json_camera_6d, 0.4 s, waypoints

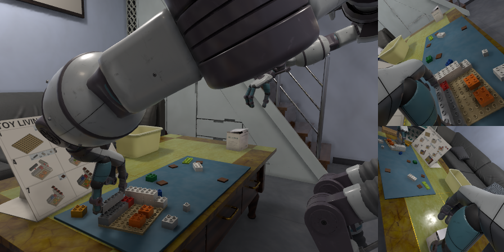R 377 -119 1340, -2 99 16, -98 2 -20, 50, tips 22 23 153, 30 93 155, 6 93 154. L -214 193 670, -1 99 17, -30 16 -94, 61, tips 22 -3 153, 22 -114 155, 9 -55 79. Camera 369, 1 -99 -16
{"right": {"position": [0.377, -0.119, 1.340], "rotation": [0.196, 0.161, -0.967, -0.980, 0.016, -0.196], "gripper": 0.050, "thumb": [0.022, 0.023, 0.153], "index": [0.030, 0.093, 0.155], "middle": [0.006, 0.093, 0.154]}, "left": {"position": [-0.214, 0.193, 0.670], "rotation": [0.953, 0.058, -0.297, -0.303, 0.161, -0.939], "gripper": 0.061, "thumb": [0.022, -0.003, 0.153], "index": [0.022, -0.114, 0.155], "middle": [0.009, -0.055, 0.079]}}

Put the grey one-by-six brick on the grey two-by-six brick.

{"right": {"position": [0.377, -0.119, 1.339], "rotation": [0.196, 0.161, -0.967, -0.980, 0.016, -0.196], "gripper": 0.050, "thumb": [0.022, 0.023, 0.153], "index": [0.030, 0.093, 0.155], "middle": [0.006, 0.093, 0.154]}, "left": {"position": [-0.214, 0.197, 0.667], "rotation": [0.956, 0.066, -0.287, -0.294, 0.163, -0.942], "gripper": 0.045, "thumb": [0.021, -0.014, 0.154], "index": [0.022, -0.104, 0.156], "middle": [0.009, -0.055, 0.079]}}
